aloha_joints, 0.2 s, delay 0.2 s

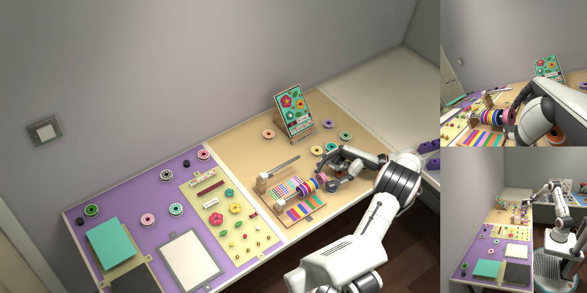R joints 61 43 89 22 119 -118, 472 -274 867, -1 87 -50, 97 14 22, 24, tips 21 35 176, 22 97 178, 9 64 89, -14 61 79, -31 60 72. Torso joints 384. Base. Camera -205 461 2147, 58 -27 -77, -43 -90 0
[1.064, 0.757, 1.560, 0.380, 2.071, -2.052, 0.18, 0.021, 0.035, 0.176, 0.022, 0.097, 0.178, 0.009, 0.064, 0.089, -0.014, 0.061, 0.079, -0.031, 0.060, 0.072, 0.384, 0.000, 0.000, 0.000]

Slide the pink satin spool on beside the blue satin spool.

[1.067, 0.761, 1.573, 0.383, 2.064, -2.042, 0.07, 0.022, 0.045, 0.174, 0.022, 0.089, 0.176, 0.009, 0.063, 0.090, -0.015, 0.061, 0.079, -0.030, 0.059, 0.072, 0.384, 0.000, 0.000, 0.000]
